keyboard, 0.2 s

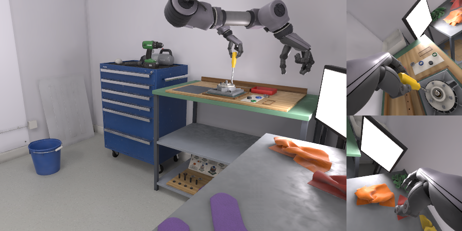R 443 124 1009, 0 100 0, 100 0 -1, 52, tips 15 13 125, 24 80 125, 5 80 125, -11 40 66, -27 38 59. L 407 136 1844, 1 100 4, -89 -1 46, 20, tips 15 -27 124, 22 -63 125, 5 -62 125, -12 -43 56, -28 -40 50. Base. Camera 1243, 0 29 96, 100 -1 0

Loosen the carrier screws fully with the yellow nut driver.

L> d1 q25 x15
